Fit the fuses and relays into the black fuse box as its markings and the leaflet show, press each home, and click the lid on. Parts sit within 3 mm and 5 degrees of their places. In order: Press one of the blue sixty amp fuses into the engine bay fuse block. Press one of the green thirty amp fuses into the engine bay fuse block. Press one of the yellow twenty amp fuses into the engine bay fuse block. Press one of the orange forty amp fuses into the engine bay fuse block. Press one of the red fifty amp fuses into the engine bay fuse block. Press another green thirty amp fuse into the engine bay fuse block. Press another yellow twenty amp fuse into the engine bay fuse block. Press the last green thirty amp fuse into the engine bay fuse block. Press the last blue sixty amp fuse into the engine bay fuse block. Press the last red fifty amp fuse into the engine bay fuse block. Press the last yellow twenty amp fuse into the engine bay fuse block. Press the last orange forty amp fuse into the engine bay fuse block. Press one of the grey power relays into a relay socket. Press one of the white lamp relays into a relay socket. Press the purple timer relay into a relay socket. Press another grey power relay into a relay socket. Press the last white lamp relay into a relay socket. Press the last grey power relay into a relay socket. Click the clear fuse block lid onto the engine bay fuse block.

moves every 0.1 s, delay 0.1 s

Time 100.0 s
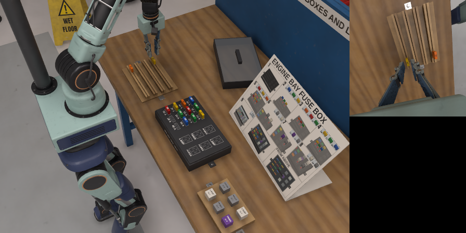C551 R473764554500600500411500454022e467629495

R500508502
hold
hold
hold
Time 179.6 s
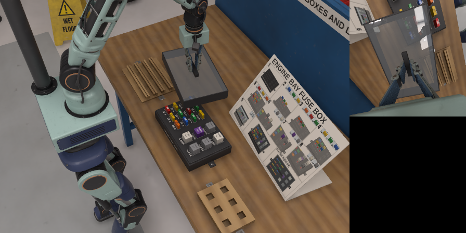C551 R514747507502600502405503468015e464616462

R490499449499497501500
R494500447499496501500
R497501446499496501500
R500503447499496501500
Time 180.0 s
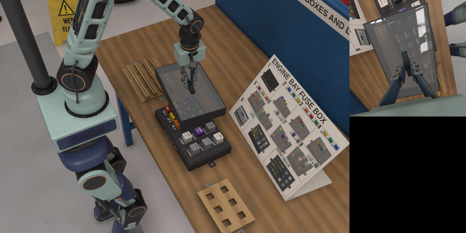C551 R510747484502600502407502463015e457613454

R503505449499496500500
R505507456499496500500
R506509461499497500500
R505512472500497500500
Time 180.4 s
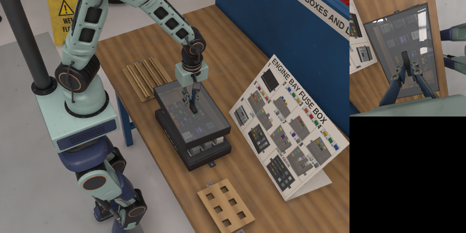C551 R512750464501600502410502457015e457613447

R503514482500496500500
R501513492
R501509498
R500505500
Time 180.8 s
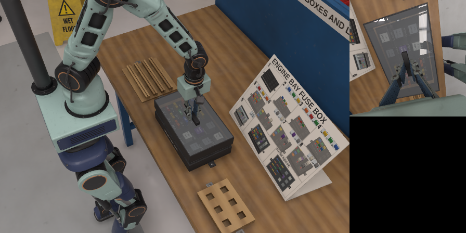C551 R513756459501600502411502454015e462616444

hold
hold
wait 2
R499500501
R499502501499500499500
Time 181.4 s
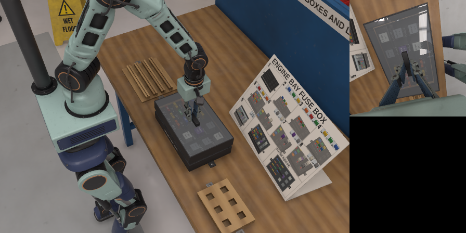C551 R513757459501600502411502454015e462616444

R499503501
R500502501
R501503500
R501505500
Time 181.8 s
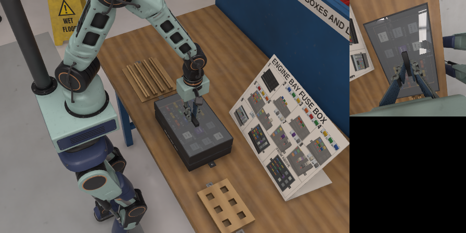C551 R513759459502600501411502454015e463616445

R500504500
R499502500
R500505500
R500509500
